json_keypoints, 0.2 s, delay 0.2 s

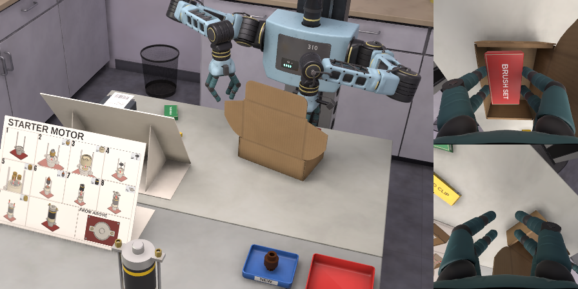R 424 -176 159, 1 8 -100, -67 74 6, 30, tips 19 -23 131, 19 23 131, -19 23 131, -19 -23 131. L 457 122 129, -1 1 -100, 99 -12 -1, 49, tips 19 31 131, 19 -35 131, -19 -34 131, -19 32 131. Base. Camera 2009 495 1124, -76 -33 -56, -42 91 3
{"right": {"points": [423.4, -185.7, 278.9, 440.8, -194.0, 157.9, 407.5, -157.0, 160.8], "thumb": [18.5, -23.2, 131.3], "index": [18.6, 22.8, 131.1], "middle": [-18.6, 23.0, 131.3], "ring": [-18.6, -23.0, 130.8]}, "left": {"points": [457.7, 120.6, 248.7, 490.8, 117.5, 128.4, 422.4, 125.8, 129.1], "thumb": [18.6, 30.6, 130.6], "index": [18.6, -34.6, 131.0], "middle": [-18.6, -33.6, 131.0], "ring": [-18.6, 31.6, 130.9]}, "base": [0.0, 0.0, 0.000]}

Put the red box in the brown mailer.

{"right": {"points": [423.0, -186.6, 278.8, 440.5, -194.8, 157.8, 407.2, -157.9, 160.7], "thumb": [18.5, -22.9, 131.5], "index": [18.6, 23.1, 131.4], "middle": [-18.6, 23.3, 131.3], "ring": [-18.6, -23.1, 130.8]}, "left": {"points": [460.2, 57.7, 176.9, 486.2, 54.6, 56.7, 432.3, 61.2, 57.1], "thumb": [18.6, 14.3, 127.2], "index": [18.6, -7.6, 124.0], "middle": [-18.6, -7.9, 124.3], "ring": [-18.6, 6.5, 124.3]}, "base": [0.0, 0.1, 0.000]}
